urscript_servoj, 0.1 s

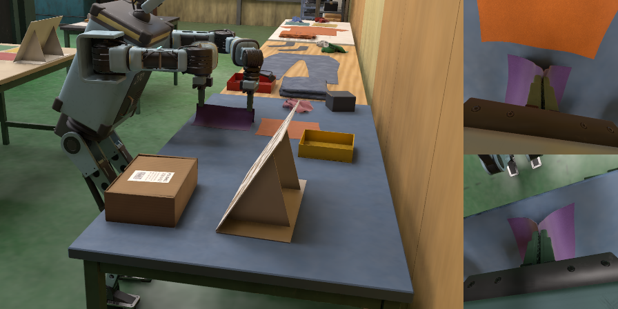R joints 117 -1 -95 105 89 -85 110, 337 84 77, 1 -1 -100, 6 100 -1, 2. L joints 115 19 -94 82 91 -86 -120, 547 68 78, -1 -1 -100, -7 -100 1, 2. Torso joints 417. Base. Camera 823 -2098 662, -15 93 -34, 98 17 3
servoj([2.0367, -0.0169, -1.6582, 1.8403, 1.5619, -1.4904, 1.9176]) # right
rq_move(249) # right
servoj([2.0119, 0.3276, -1.6333, 1.4389, 1.5832, -1.5033, -2.1017]) # left
rq_move(249) # left
set_torso([0.417])
set_base([0.000, 0.000, 0.0000])

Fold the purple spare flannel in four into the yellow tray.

servoj([2.0725, -0.0098, -1.6359, 1.8462, 1.6059, -1.5016, 1.9140]) # right
rq_move(245) # right
servoj([2.0421, 0.3234, -1.6274, 1.4384, 1.6129, -1.5240, -2.0994]) # left
rq_move(244) # left
set_torso([0.418])
